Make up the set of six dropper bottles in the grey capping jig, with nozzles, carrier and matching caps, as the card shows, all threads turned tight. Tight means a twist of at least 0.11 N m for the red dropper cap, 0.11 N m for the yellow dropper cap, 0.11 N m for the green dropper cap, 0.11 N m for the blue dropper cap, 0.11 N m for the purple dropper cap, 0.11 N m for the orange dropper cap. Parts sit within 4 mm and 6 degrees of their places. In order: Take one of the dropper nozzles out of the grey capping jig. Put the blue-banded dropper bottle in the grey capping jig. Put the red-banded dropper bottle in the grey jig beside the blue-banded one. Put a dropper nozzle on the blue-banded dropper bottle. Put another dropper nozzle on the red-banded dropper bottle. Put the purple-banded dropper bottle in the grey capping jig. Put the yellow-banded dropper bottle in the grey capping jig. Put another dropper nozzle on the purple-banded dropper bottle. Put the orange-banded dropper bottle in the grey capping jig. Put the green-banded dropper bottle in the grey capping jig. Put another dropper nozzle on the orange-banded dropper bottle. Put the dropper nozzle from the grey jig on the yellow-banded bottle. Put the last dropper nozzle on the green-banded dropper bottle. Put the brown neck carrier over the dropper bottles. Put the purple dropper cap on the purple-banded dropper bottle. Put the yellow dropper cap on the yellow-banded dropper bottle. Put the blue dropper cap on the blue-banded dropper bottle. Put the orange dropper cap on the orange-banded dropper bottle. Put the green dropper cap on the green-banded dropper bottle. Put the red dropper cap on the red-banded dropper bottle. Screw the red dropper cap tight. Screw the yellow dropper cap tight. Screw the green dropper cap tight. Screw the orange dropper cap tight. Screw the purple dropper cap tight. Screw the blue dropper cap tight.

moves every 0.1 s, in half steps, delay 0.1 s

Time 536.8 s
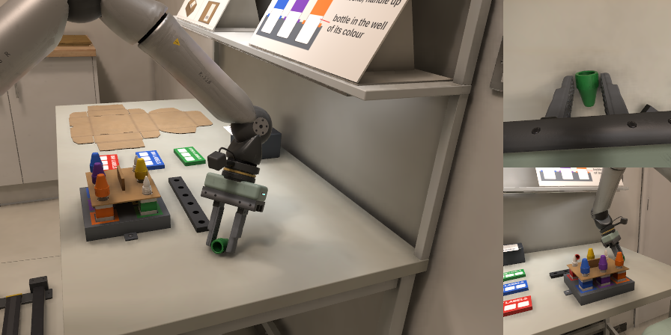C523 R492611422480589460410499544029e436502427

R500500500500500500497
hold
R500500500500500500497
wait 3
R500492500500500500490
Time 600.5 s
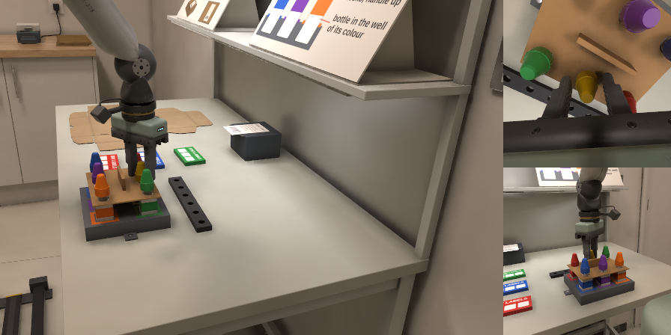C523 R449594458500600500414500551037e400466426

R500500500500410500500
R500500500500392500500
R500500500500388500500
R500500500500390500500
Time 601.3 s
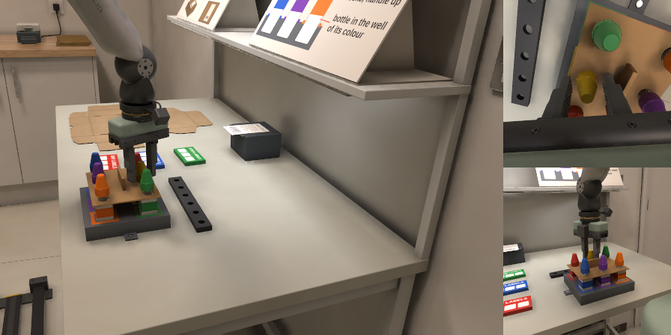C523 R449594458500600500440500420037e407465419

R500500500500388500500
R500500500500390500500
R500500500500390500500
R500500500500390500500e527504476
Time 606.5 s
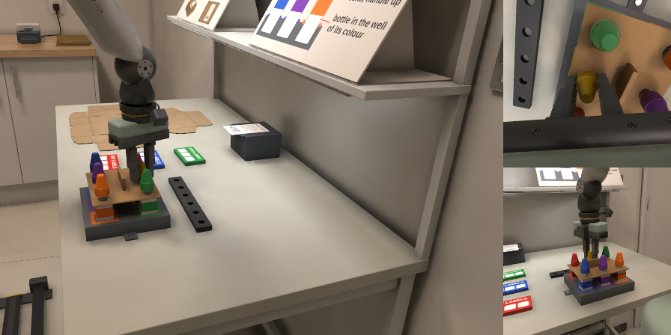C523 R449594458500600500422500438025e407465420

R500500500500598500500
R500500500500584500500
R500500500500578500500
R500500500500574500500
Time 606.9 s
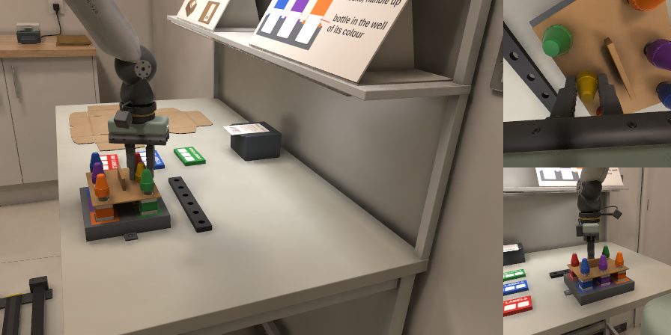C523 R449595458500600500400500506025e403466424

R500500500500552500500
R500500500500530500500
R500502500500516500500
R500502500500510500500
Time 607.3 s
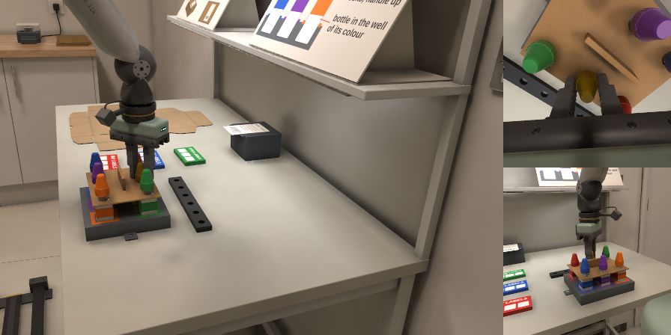C523 R449595458500600501408500538025e401466426

hold
hold
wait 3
R499500499500502500512
hold
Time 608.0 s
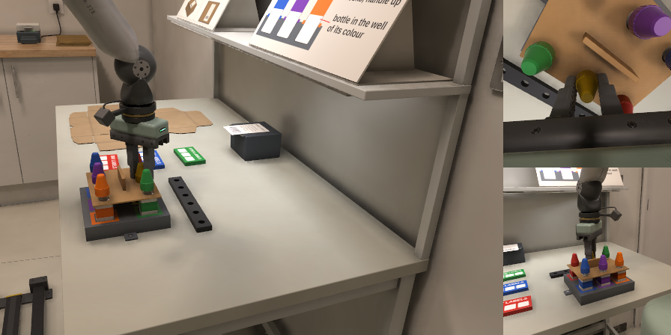C523 R449595458500600501409500541025e401466426

R500500500
hold
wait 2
R500486500500450500500
R500472500500402500500
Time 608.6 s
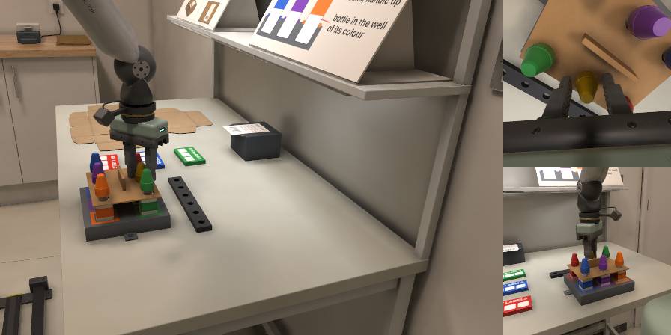C523 R448595458500600501409500542037e400466426

R501468499500388500500
R500468500500388500500
R500468500500386500500
R501470499500386500500
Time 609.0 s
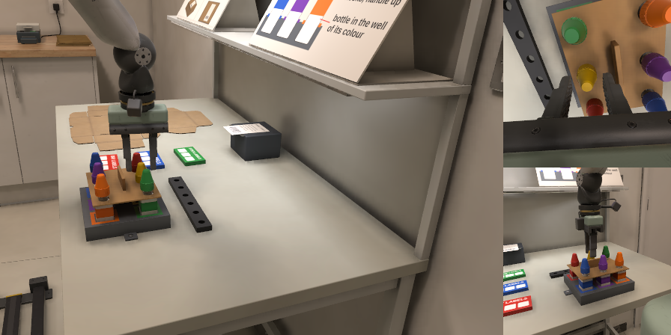C523 R448588458500600500407500463037e401463418

R502474496500388500500
R503478492500388500500
R506486483499386501500
R509494481500388500500
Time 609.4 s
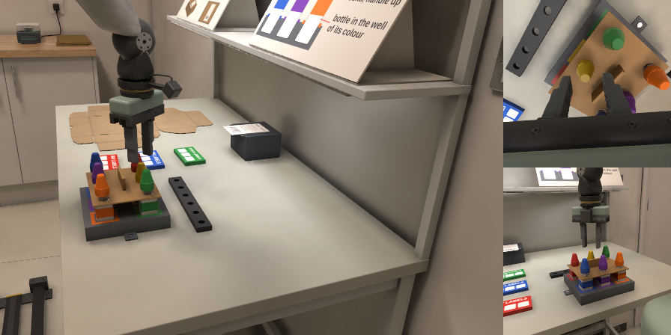C523 R449582457500600500470500405037e402461411

R510498478500388500500
R511498474500386500500
R513500472500386500500
R511500474500386500500
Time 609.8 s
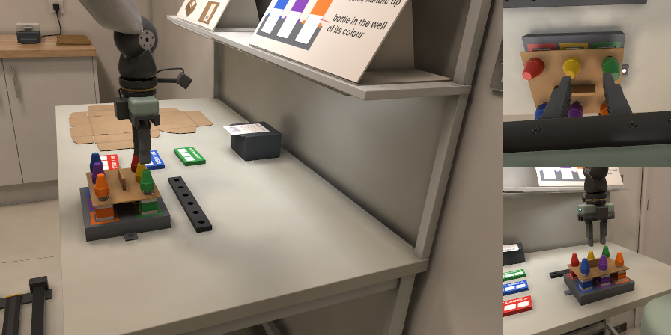C523 R451581452500600500554500416037e404460406

R508502476500388500500
R510504478499388499500
R508506482499386499500
R506510489500386500500
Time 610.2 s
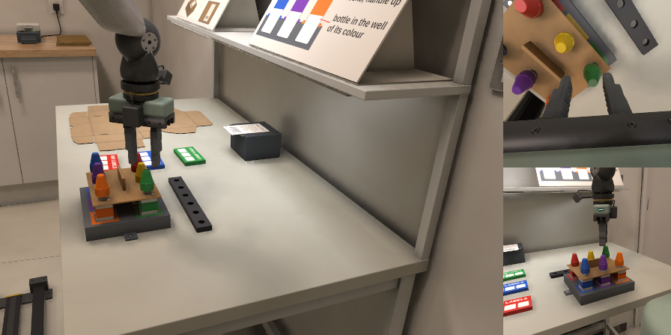C523 R453581447500600500599500488037e406460402

R503514494500388500500
R500518497500386500500
R500522500500386500500
R500524500500388500500
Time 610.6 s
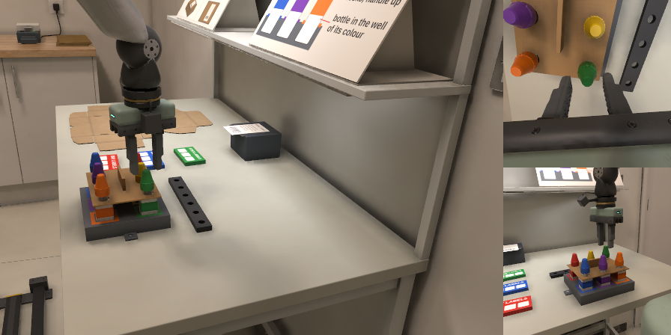C523 R454584445500600500572500569037e411461399

R500522500500388500500
R500522500500386500500
R500520500500386500500
R500516500500388500500
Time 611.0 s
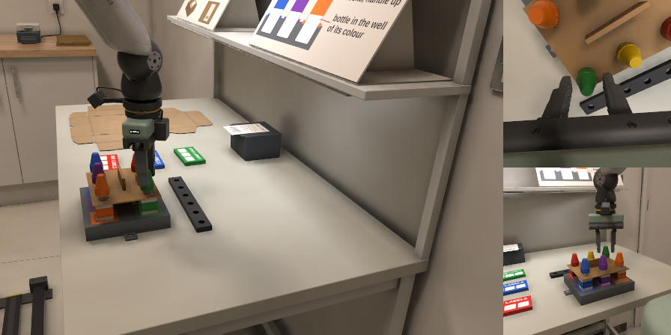C523 R454590445500600500493500600037e418464396

R500512500500388500500
R500508500500396500500e546524453
R500504500500436500500e537520458
R501500499503480500500
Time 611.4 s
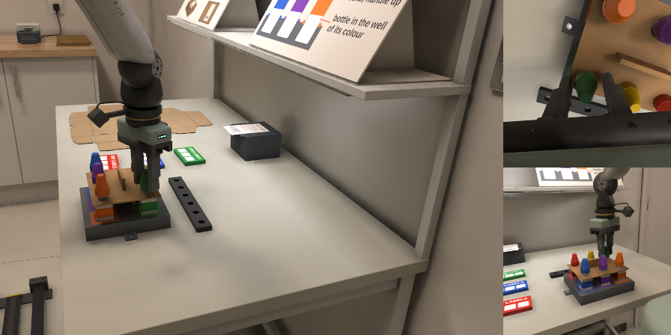C523 R454592445500600500420500560037e427468389

hold
R500500500
R501502499500500500484
R500500500
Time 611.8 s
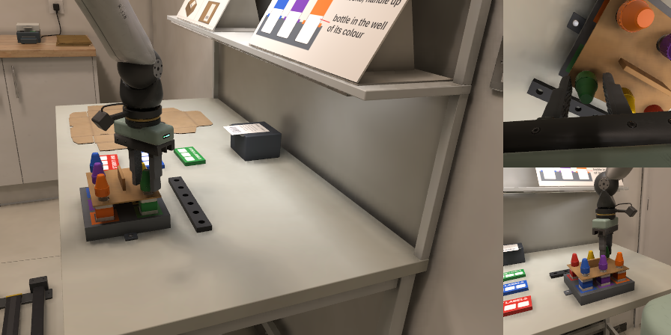C523 R454592445500600501415500552037e428469387

hold
hold
R500500500500510500495
R500500500499550501500e500500503
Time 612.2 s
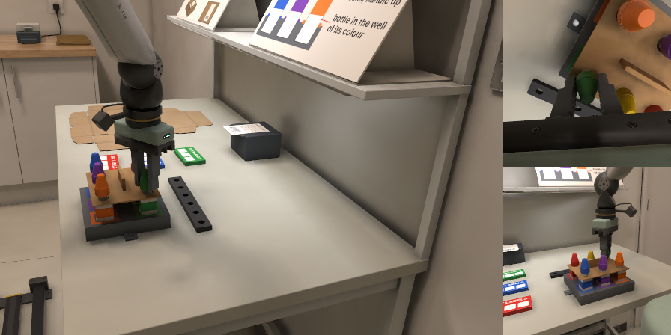C523 R454592445500600501415500553025e428469387

R500500500499592501500
R500502500500610500500
R500500500499614499500
R500500500499614499500
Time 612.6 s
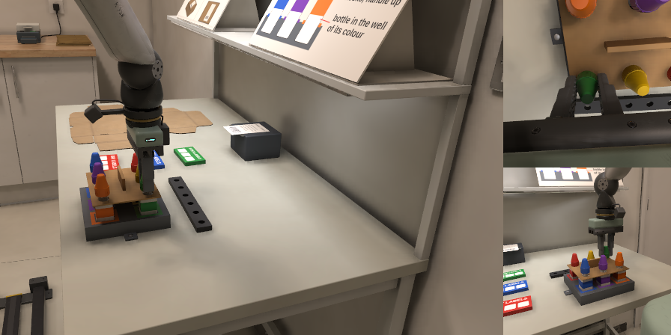C523 R454593445500600501469499595025e426467390

R500500500500614500500
R500500500500614500500
R500500500500614500500
R500500500500614500500
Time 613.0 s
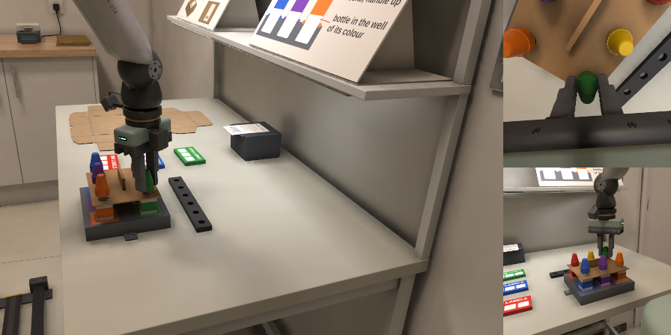C523 R454593445501600500554500584025e420465397

R500500500500614500500
R500500500500614500500
R500500500500614500500
R500500500500614500500
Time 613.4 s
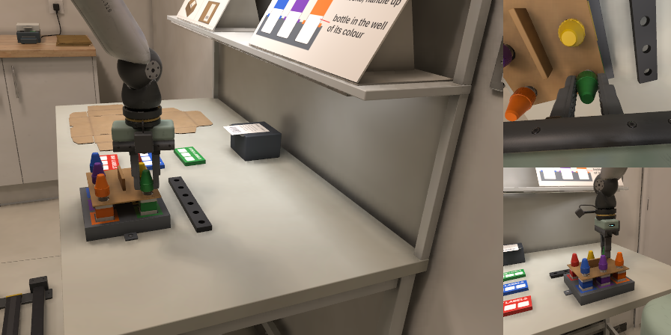C523 R454593445501600500599499511025e416464403

R500500500500614500500
R500500500500614500500
R500500500501614501500
R500500500501614501500
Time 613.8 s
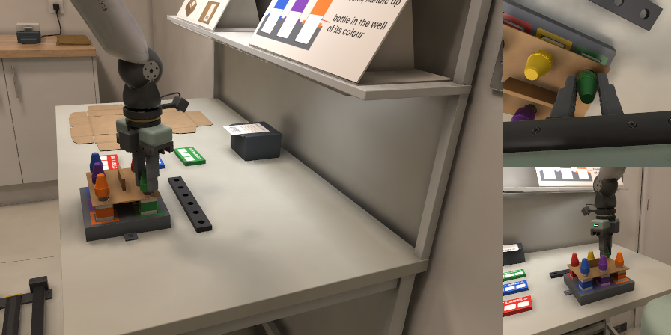C523 R454593445500600500571500430025e412463408

R500500500500612500500
R500500500500612500500
R500500500500614500500
R500502500500614500500
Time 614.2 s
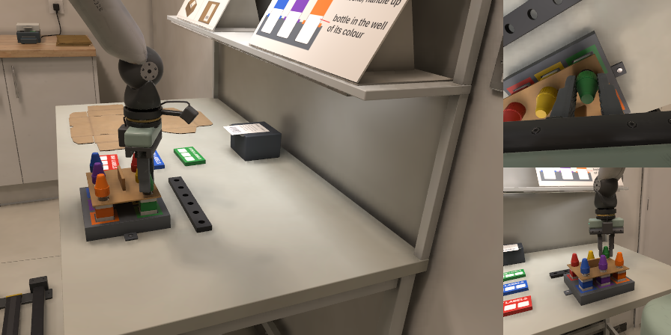C523 R454593445500600500491500400025e409463412

R500502500500614500500
R500500500500614500500
R500500500500614500500
R500500500500614500500
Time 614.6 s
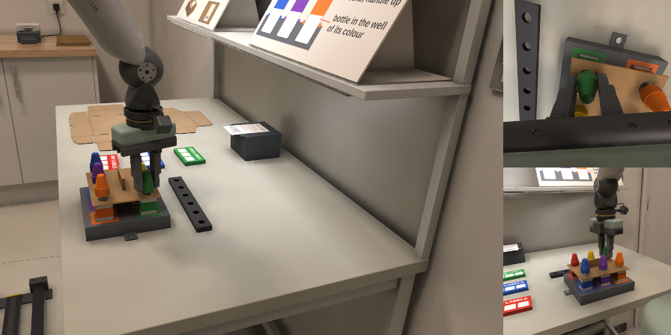C523 R454593445499600500424500435025e406464417

R500500500500614500500
R500500500500614500500
R500502500500614500500
R500502500499614499500
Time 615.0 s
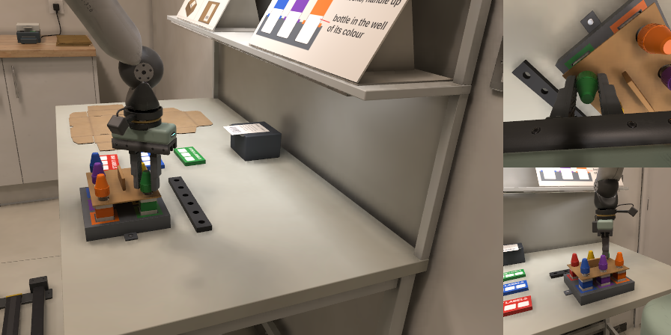C523 R454593445500600501404499529025e402464422

R500500500499606499500
R500500500500564500500
R500500500500520500500
hold
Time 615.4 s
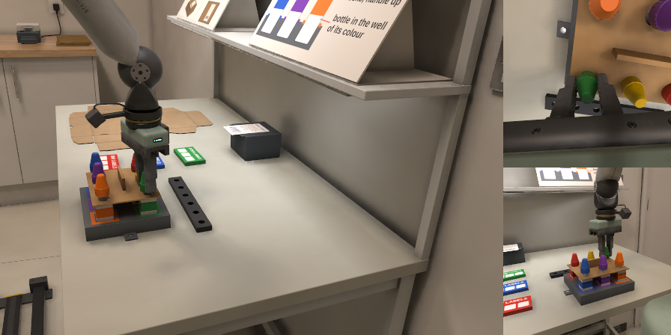C523 R454593445500600501439500579025e398466427

R500500500500500500500
R500500500500500500512
hold
hold
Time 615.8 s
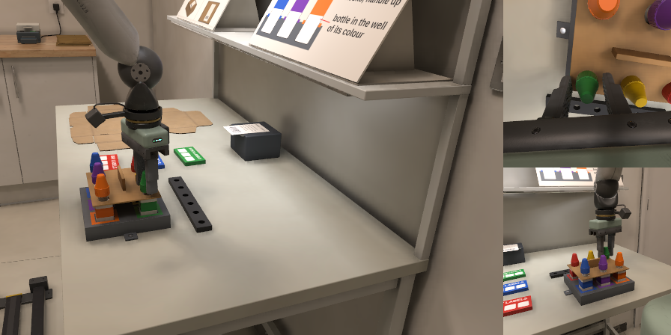C523 R454593445500600500439500580037e398466427

hold
R500500500500492500500
R500500500500450500500
R500500500500408500500
R500500500500390500500
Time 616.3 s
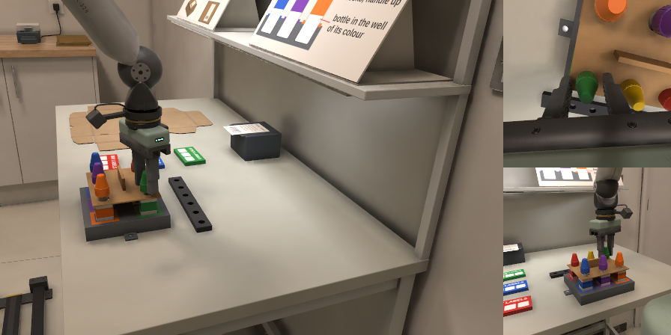C523 R454593445500600500433500574037e399465426

R500500500500386500500
R500500500500386500500
R500500500500386500500
R500500500500386500500
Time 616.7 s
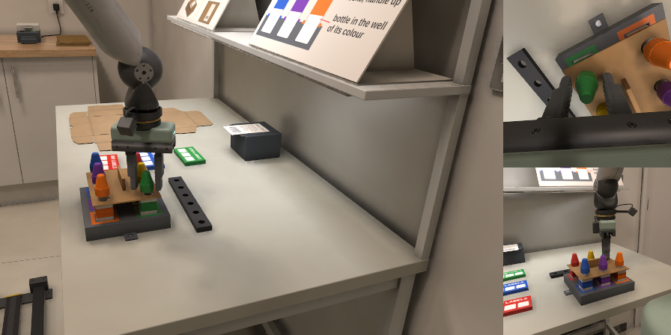C523 R454593445500600500401500488037e403464420

R500500500500386500500
R500500500500386500500
R500500500499386501500
R500500500499386501500
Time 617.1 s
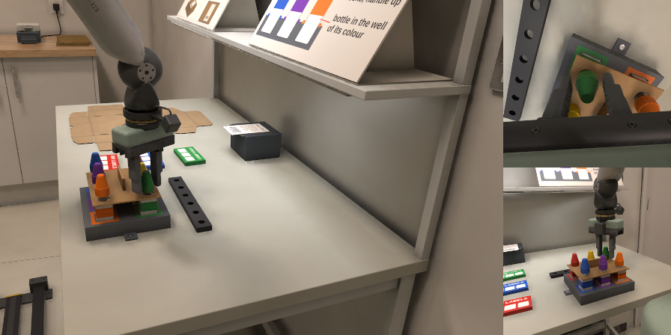C523 R454593445500600500447500415037e407463415

R500500500500388500500
R501500499500388500500
R500500500500386500500
R500500500500386500500
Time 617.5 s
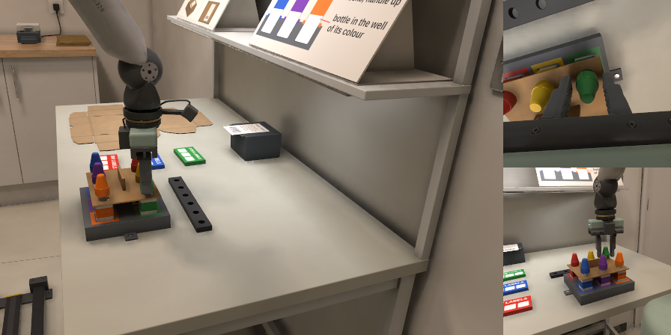C523 R454593445500600500531500405037e410463411

R499500499500386500500
R500500500499386501500
R500500500499386501500
R500500500500386500500
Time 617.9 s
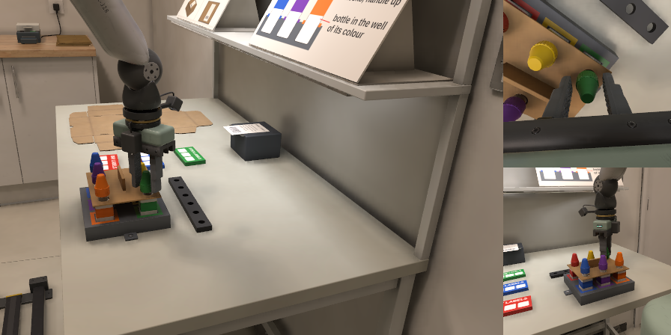C523 R454593445500600500589500455037e414464406

R500500500500388500500
R500500500500388500500
R500500500500386500500
R500500500500386500500
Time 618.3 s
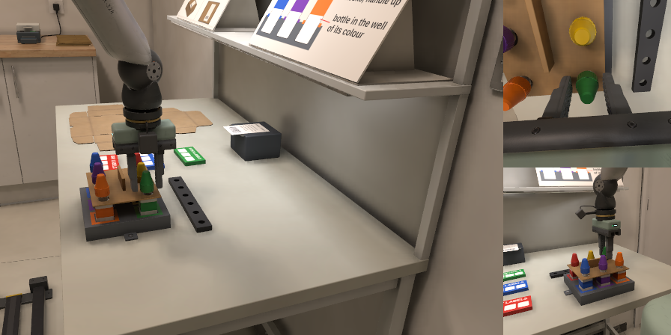C523 R454593445500600499587500550037e418464401

R500500500500386500500
R500500500500386500500
R500500500500386500500
R500502500501386501500
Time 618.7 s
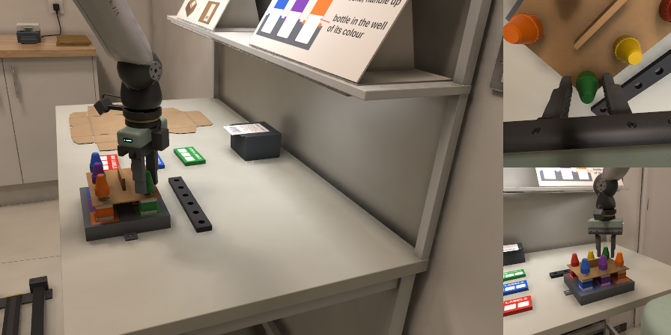C523 R454593445501600500516500599037e422466395

R500500500501386501500
R500500500500386500500
R500500500500396500500
R500500500500436500500
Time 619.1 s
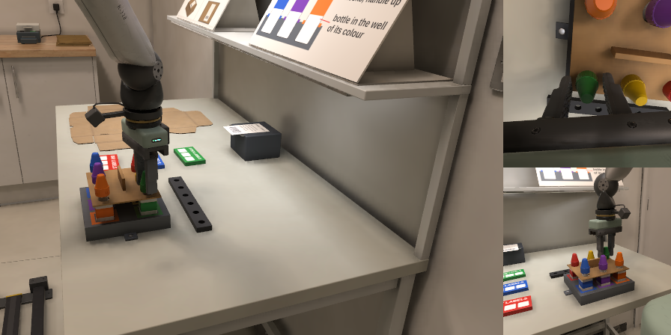C523 R454593445500600501442500581037e428469388

hold
R499500501500498500500
hold
R500500500500500500485
